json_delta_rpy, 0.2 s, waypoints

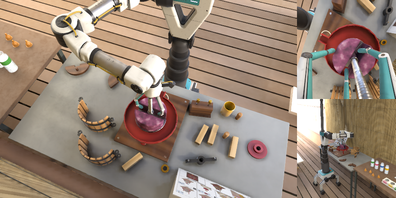R 424 -25 191, 0 0 -100, 100 -8 0, 88, tips 0 -51 199, 43 25 199, -44 25 199. Base. Camera 855 126 1091, -45 -18 -88, -33 94 -2

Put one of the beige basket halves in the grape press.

{"arm": {"position": {"x": -0.6, "y": 0.3, "z": 16.6}, "index": {"index_x": 0.9, "index_y": 0.4, "index_z": 0.0}, "middle": {"middle_x": 0.2, "middle_y": 0.6, "middle_z": 0.0}}, "base": {"forward": 0.0, "left": -0.1, "turn_left": 0.0}}
